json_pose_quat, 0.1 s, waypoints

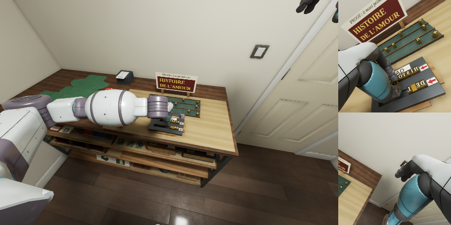R 630 -289 585, 0 0 -100, 100 0 0, 119, tips 21 -14 152, 30 130 154, 6 130 155. L 581 112 82, 1 0 -100, -100 -8 -1, 3, tips 21 -41 153, 24 -73 155, 9 -55 80. Base. Head 12 47. Camera 152 16 627, 66 14 -74, 20 -98 0
{"right": {"position": [0.630, -0.289, 0.585], "rotation": [0.000, 0.706, 0.708, 0.001], "gripper": 0.119, "thumb": [0.021, -0.014, 0.152], "index": [0.030, 0.130, 0.154], "middle": [0.006, 0.130, 0.155]}, "left": {"position": [0.581, 0.112, 0.082], "rotation": [0.004, -0.734, 0.680, -0.006], "gripper": 0.003, "thumb": [0.021, -0.041, 0.153], "index": [0.024, -0.073, 0.155], "middle": [0.009, -0.055, 0.080]}, "base": [0.000, 0.000, 0.000], "head": [0.203, 0.826]}

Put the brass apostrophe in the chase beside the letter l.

{"right": {"position": [0.630, -0.289, 0.583]}, "left": {"position": [0.568, 0.108, 0.078], "rotation": [-0.004, -0.722, 0.692, -0.001], "gripper": 0.000, "thumb": [0.022, -0.052, 0.150], "index": [0.025, -0.063, 0.152], "middle": [0.009, -0.056, 0.079]}, "base": [0.000, -0.001, 0.000]}
